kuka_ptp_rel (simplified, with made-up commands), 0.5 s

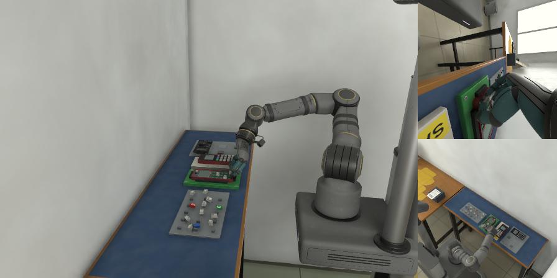R joints 106 63 98 126 -19 52 -116, 398 -27 26, 56 15 -82, -26 97 0, 11, tips 14 23 91, 14 56 92, 5 36 63. Torso joints 400. Base. Camera 277 1026 538, 17 -92 -35, -98 -18 0

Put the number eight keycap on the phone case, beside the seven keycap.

PTP_REL {A1 0.16, A2 0.04, A3 0.02, A4 0.14, A5 -0.03, A6 -0.01, A7 -0.04}
GRIP(3.4)
SET_thumb({thumb_x 0.0, thumb_y 5.2, thumb_z 0.0})
SET_index({index_x -0.3, index_y -6.1, index_z 0.0})
